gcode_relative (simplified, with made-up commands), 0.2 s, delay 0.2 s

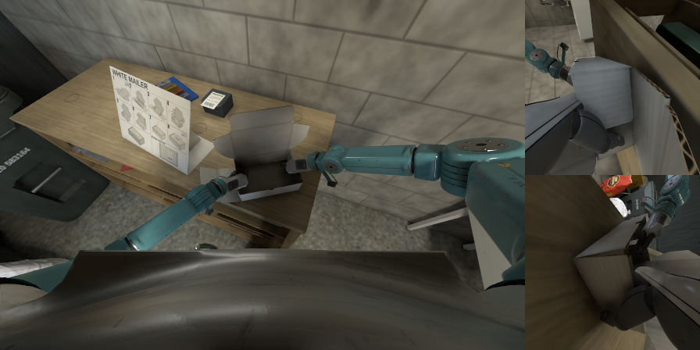R 501 -125 22, 58 -1 -82, -10 99 -8, 14, tips 15 35 124, 21 63 126, 4 65 125. L 462 100 34, 82 11 -56, -13 99 0, 0, tips 15 -36 125, 23 -49 124, 6 -48 121. Base. Head 0 60. Camera 95 0 640, 51 0 -86, 0 -100 0

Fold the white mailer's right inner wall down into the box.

T1 G91 G1 X-14.9 Y-2.3 Z-0.3 A0.8 B-2.4 C-2.6 S0.0
T1 M100 (thumb) 0.8 3.9 -1.2
T1 M100 (index) 0.0 -3.2 -0.4
T1 M100 (middle) 0.0 -1.2 -0.2
